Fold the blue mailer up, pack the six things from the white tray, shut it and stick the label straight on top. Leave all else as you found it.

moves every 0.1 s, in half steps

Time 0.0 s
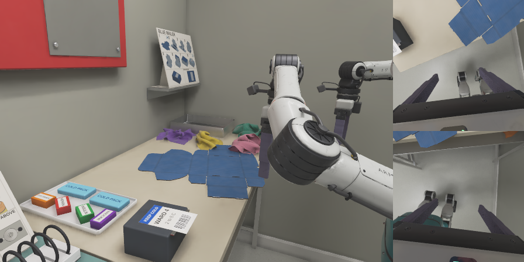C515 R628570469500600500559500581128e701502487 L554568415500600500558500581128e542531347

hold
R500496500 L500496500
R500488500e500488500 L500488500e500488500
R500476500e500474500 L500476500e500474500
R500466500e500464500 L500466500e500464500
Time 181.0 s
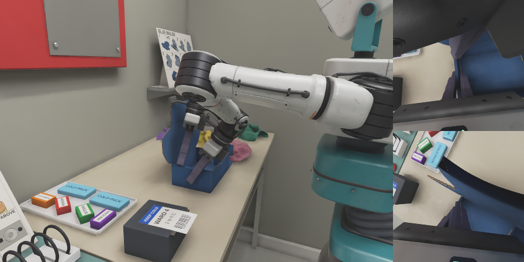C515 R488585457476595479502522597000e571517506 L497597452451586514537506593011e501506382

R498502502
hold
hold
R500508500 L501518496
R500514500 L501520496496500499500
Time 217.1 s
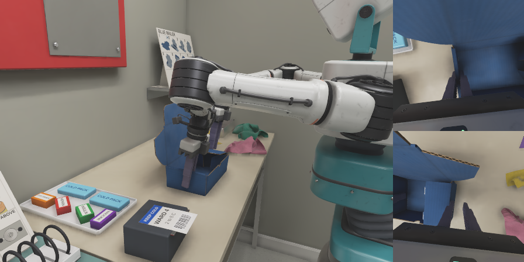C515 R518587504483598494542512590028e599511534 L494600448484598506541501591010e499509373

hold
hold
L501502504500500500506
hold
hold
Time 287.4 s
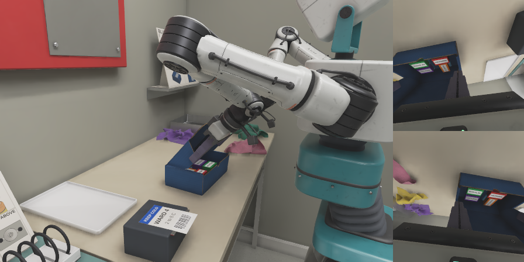C515 R522577493444577530455502411002e588476523 L498576447443577530451498413002e494492375

hold
R500500498
hold
hold
hold
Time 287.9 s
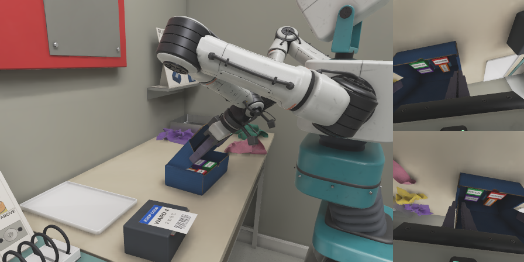C515 R522577493443577530455502411016e587476523 L498576447443576530451498413002e494492375

R508490501499500496500
R530466500492500483500
R543448508487500474500
R531442539489496480500e599484542
R505434563494492485503e594506547
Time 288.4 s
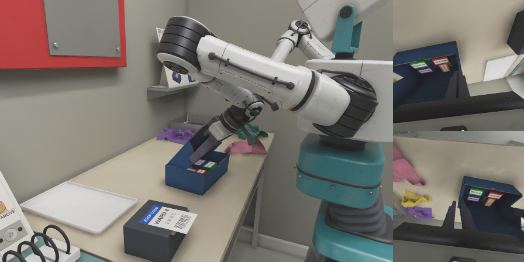C515 R529568495453585525456502410016e603470528 L498576447443576530451498413002e493492375

R474410557497488481500e558500520
R451390534499480476509
R441388516504466472500
R448410499509450475522
R461456474521430481500
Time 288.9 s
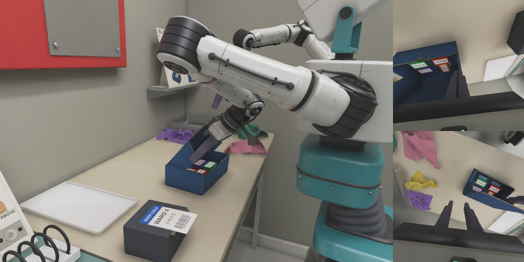C515 R518540505468594516483511402041e606469528 L498576447443576530451498413002e494492375

R472492458530414484516
R474506452534408487500e459500478
R475506450534406487517e463498479
R475504450532406486500e462504481
R482508455528418488506 L500502500500500498514
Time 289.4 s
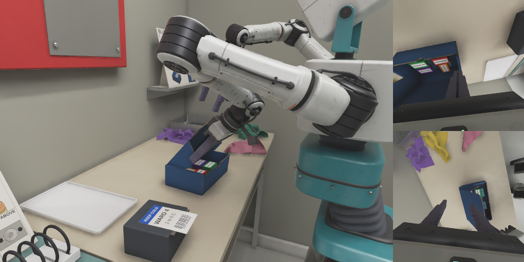C515 R511539493468593517558533425074e594469522 L498576447443576530451498413002e494492375

R499522462521442491500 L500502500500500498511
R512526469513464496500 L504506499500498500513
R510516485504484499500 L513514496502496498500
L519518495502494498503
L523520491502494498500
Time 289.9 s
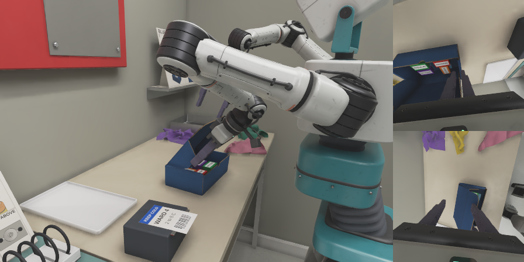C515 R511543485466593517583538459080e592470522 L501579446443577529453499412016e493494378

L519518493502496500507
L502508488503498505500
L489506490503500506500
L482516500
L477526509e498512502
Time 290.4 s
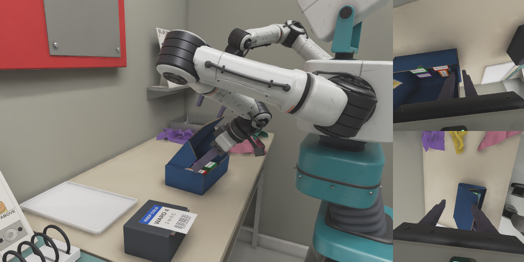C515 R511543485466593517583538459080e592471522 L501583445440574530455500411023e492498379

L476530513e497512504
L480524511500500500486
L489512505
R500500500 L498504502
hold
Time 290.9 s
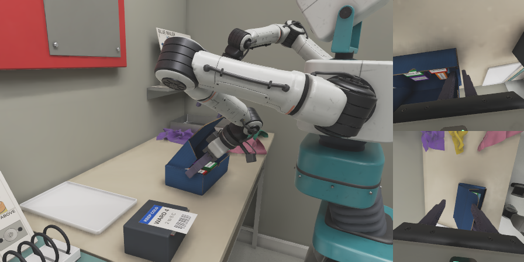C515 R511544485467593517583537458080e592471522 L497588447440574530455500411023e492500380

hold
L500500500500500500497
hold
hold
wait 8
R513522492500502500500
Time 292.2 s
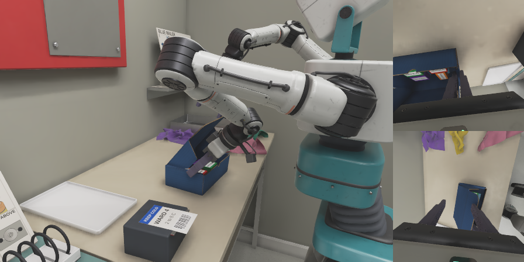C515 R511543485466593517583538459080e592471522 L497588447440574530455500411009e492500380

R526540485500504500500
R526544487
R517542492
R511544495
R504546499e488508498
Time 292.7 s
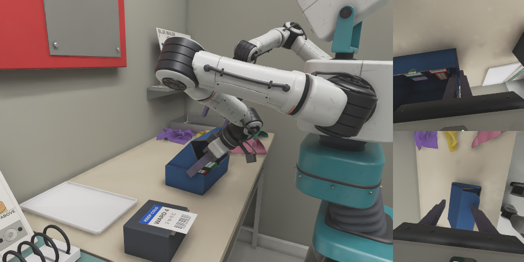C515 R517553483467593517582538457080e591472523 L497588447440574530455500411009e492500380

R498546502
R494544503
R489540507
R487534508
R484530510
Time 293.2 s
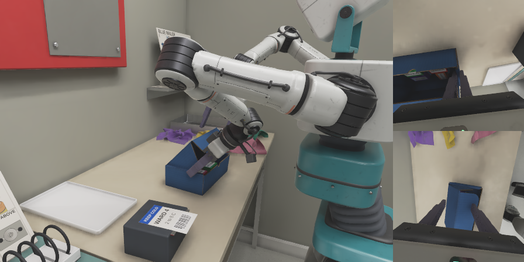C515 R515564484467593517582537457080e587476523 L497588447440574530455500411009e492500380

R482530512498500498474
R486530510494502487500
R491526505491500481462
R491520505502500502500
R487512508516500528460
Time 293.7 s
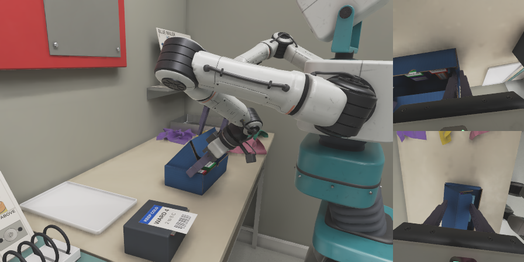C515 R512570485473595514584530456058e583481523 L496588447440574530455500411009e492500380

R484502510523500541473
R489502507521500539503e497476477 L502500500
R492500503513500526500
R496500501
hold
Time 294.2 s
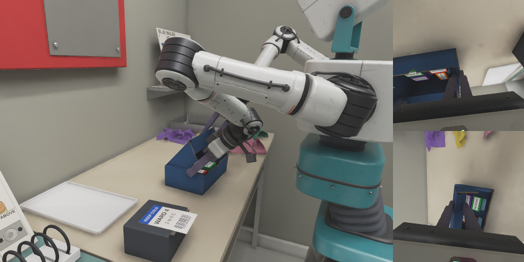C515 R510570486448581527572558462032e583476519 L497588447440574530455500411009e492500380

hold
hold
R498502502499500496511
R504502501489500478500
R511500495479502461500
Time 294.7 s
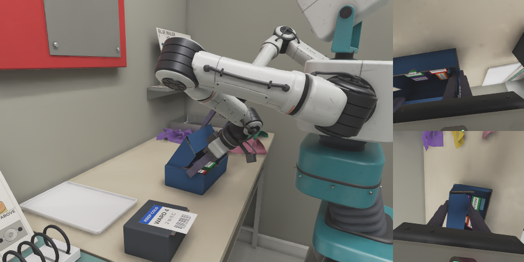C515 R510570486455586524576551461058e584476520 L497588447440574530455500411009e492500380

R515500492476502456500
R517502490477500461500
R516508490483500473500
R513512492
hold
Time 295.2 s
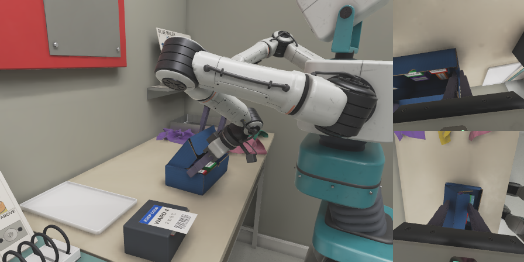C515 R512569485479597512586524455056e582480522 L497588447440574530455500411009e492500380

R502504498
hold
hold
L500500502500500500513
hold
hold
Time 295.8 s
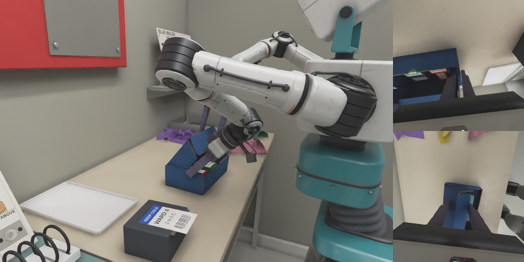C515 R512569485479597511586524455056e582480522 L497588447440574530455500411022e492500380

L500500500
L507492495
L517478490
R502506498502500502500 L521470481
R506512497505500507500 L514470470
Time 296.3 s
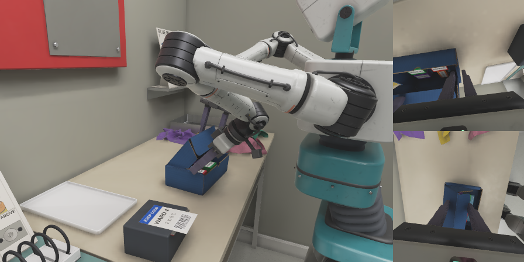C515 R513570485478597512586526455056e582480522 L500583444440574530455500411022e492498379

R509518495508500513500 L494478455497498494500e501476437
R511524493509500519500 L472490438492498487500e503476393
R511526493511500522500 L460494426484500472500e518476357
R511526495511500522500 L459490428474500454500e524498352
R509526495511500522500 L471486446474500452500e519522394
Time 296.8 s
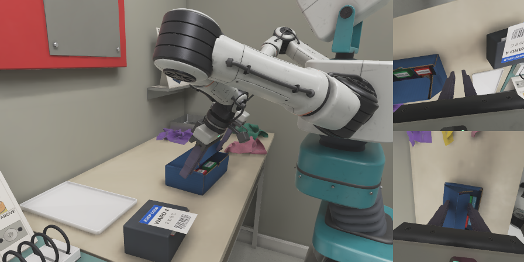C515 R515575484459589522578547459056e583477520 L493579426462591518456499410022e496493349

R508528497511500520500 L487492474486502472500
R509526495508500513500e478502481
R509522495499500496500
R511518495489500478500 L500502500500498500500
R511514495481502465500
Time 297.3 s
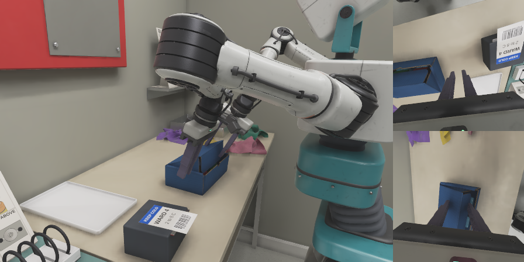C515 R518581482461589521579545459057e580477518 L492578424469594515455500411022e497495343

R509514495477502459500
R509516495475500458500
R506516497475500458500
R504514499476500456500
R502514498477500459500
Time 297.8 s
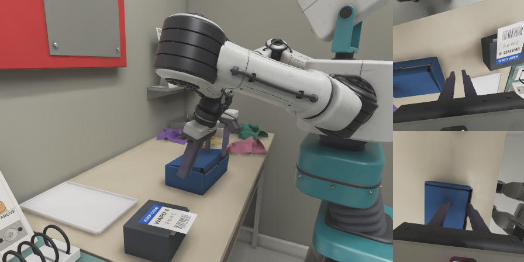C515 R519584481499600501588501453055e578487522 L492578424469594515455499411022e497496343

R502512498479498465500
R500510498483498473500
R500508498490500484500
R500498498497500494500
R502482500
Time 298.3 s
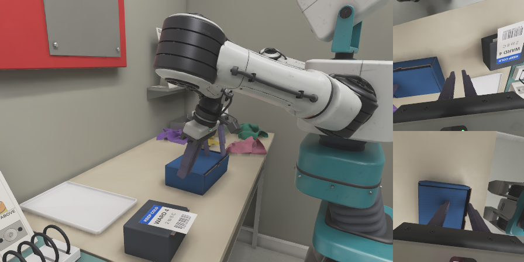C515 R520584481517598492587481454055e572496520 L492579424469594515455499411022e497495343

R505466511501492504492
R513456536506476515500
R522456560511462524483e562452537
R525458568515456526500
R525458568515454526491
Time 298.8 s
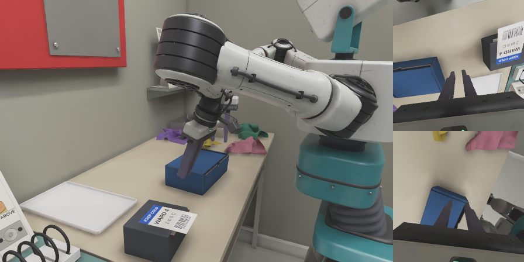C515 R524573494499600503598501482030e585487528 L492579424469594515455500411022e497496343

R523458568515454526500
R521464555513462522500
R512482528507480511500
hold
hold
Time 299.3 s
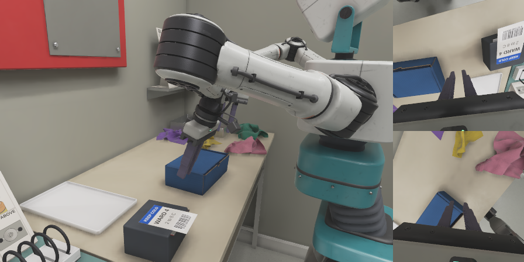C515 R528567504484598508599515505029e601484537 L492578424469594515455500411022e497496343

hold
hold
hold
hold
R496500443477530491500 L472454514
R490498384452562479500 L441410530498500498504
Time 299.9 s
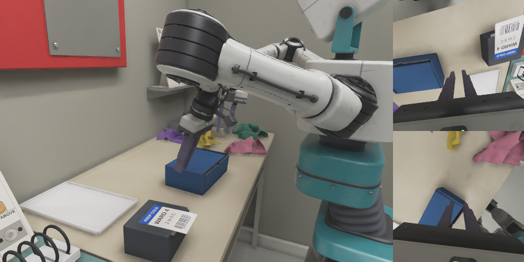C515 R527567499488599502599512494029e598485536 L490575425469594515455499410022e497494343

R487496361443572476500e450518483 L428406542493502489500
R485494361443572476500e465522491 L424420550491502481508
R485494375446568478500e474526496 L428432551489500476500
R483492387450562481500e486526502 L433444547489500476500
R483490387450560481503e491528507 L448460537492500483500
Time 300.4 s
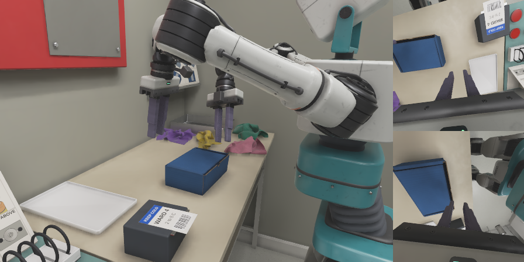C515 R523565460496588453570469435029e588490532 L468552439489599506454500411030e496487360

R481490376446566480500e493530507 L473480519497500494500
R476490367442572478500e491528505
R474496365440574478496e482522496
R473506373442572478495e468514481
R473512385446568480500e453498461 L498500500500500500500
